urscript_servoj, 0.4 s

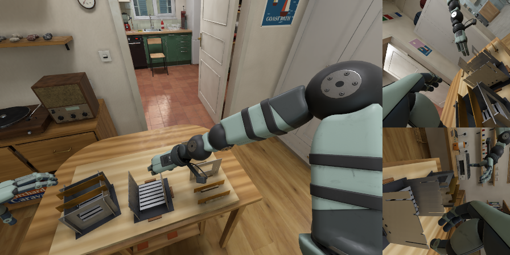R joints 143 22 28 122 -7 2 -97, 475 -28 188, 51 7 -86, -2 100 7, 22, tips 12 21 105, 20 57 105, 5 56 105, -8 34 55. L joints 169 86 21 106 41 -43 -109, 444 306 233, 19 -37 -91, -41 81 -42, 81, tips 13 22 96, 18 -101 97, 3 -102 98, -10 -102 95. Torso joints 739. Base. Camera 134 -25 644, 73 -25 -63, -32 -95 0
servoj([2.4909, 0.3774, 0.4810, 2.1335, -0.1301, 0.0380, -1.6916]) # right
rq_move(184) # right
set_thumb([0.012, 0.021, 0.105]) # right
set_index([0.020, 0.057, 0.105]) # right
set_middle([0.005, 0.056, 0.105]) # right
set_ring([-0.008, 0.034, 0.055]) # right
servoj([2.9479, 1.4937, 0.3618, 1.8504, 0.7130, -0.7561, -1.8992]) # left
rq_move(0) # left
set_thumb([0.013, 0.022, 0.096]) # left
set_index([0.018, -0.101, 0.097]) # left
set_middle([0.003, -0.102, 0.098]) # left
set_ring([-0.010, -0.102, 0.095]) # left
set_torso([0.739])
set_base([0.000, 0.000, 0.0000])

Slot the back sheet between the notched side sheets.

servoj([2.4672, 0.4860, 0.4461, 2.0872, -0.1406, 0.0227, -1.5344]) # right
set_middle([0.005, 0.057, 0.104]) # right
servoj([2.9486, 1.4944, 0.3618, 1.8500, 0.7149, -0.7561, -1.9001]) # left
set_thumb([0.013, 0.023, 0.096]) # left
set_middle([0.003, -0.102, 0.097]) # left
set_ring([-0.011, -0.102, 0.094]) # left
set_base([0.000, 0.000, -0.0001])
